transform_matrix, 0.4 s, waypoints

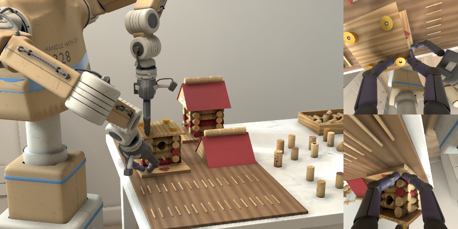R 293 36 36, 6 66 -75, -100 8 -1, 3, tips 0 -10 146, 0 10 147. L 289 85 144, 0 0 -100, 24 -97 0, 29, tips 0 23 146, 0 -22 146. Base. Camera 706 -1444 658, -21 93 -29, 98 22 -1
right matrix: -0.059 -0.996 0.061 0.293 -0.748 0.085 0.658 0.036 -0.661 -0.006 -0.751 0.036; gripper: 0.003; thumb: 0.000 -0.010 0.146; index: 0.000 0.010 0.147
left matrix: 0.971 0.238 0.000 0.289 0.238 -0.971 -0.003 0.085 -0.001 0.003 -1.000 0.144; gripper: 0.029; thumb: 0.000 0.023 0.146; index: 0.000 -0.022 0.146
base: 0.000 0.000 0.000

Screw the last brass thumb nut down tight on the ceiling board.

right matrix: -0.063 -0.997 0.054 0.291 -0.756 0.083 0.650 0.034 -0.652 0.000 -0.758 0.030; gripper: 0.007; thumb: 0.000 -0.014 0.147
left matrix: 0.414 0.910 0.000 0.289 0.910 -0.414 -0.002 0.085 -0.002 0.001 -1.000 0.144
